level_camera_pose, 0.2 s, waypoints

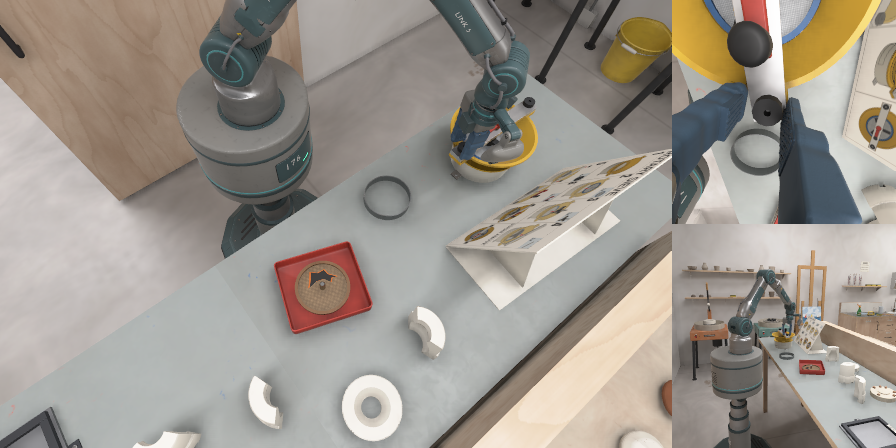R 308 780 577, 0 100 0, 28 0 -96, 36. Base. Camera 928, 0 90 45, 100 0 0
R577695394500600500528500404036 B500500500

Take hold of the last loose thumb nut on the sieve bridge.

R579695395500600501573500431036
